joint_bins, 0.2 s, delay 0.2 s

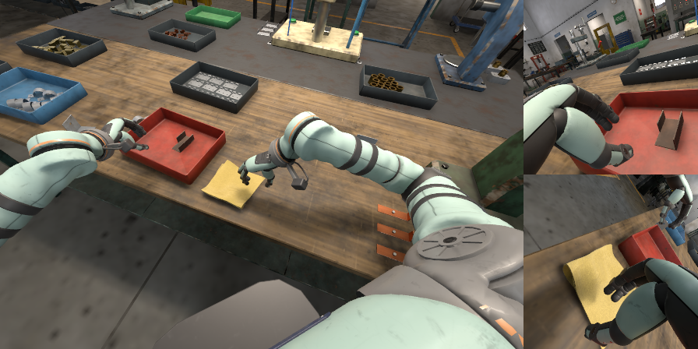R joints 31 56 -24 132 88 -90 31, 398 -170 54, 2 -5 -100, 59 81 -3, 41, tips 13 12 105, 18 66 106, 3 66 105. L joints 56 43 -44 101 46 -62 88, 608 69 103, 26 -46 -85, -96 0 -29, 29, tips 13 -19 104, 17 -60 105, 4 -60 105. Torso joints 240. Camera 132 -34 496, 52 -29 -80, -42 -91 5

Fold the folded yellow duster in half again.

127 128 129 128 126 129 134 145 128 128 128 128 128 128 128 128 128 129 128 129 125 130 128 128 93 128 128 128 128 128 128 128 128 128 128
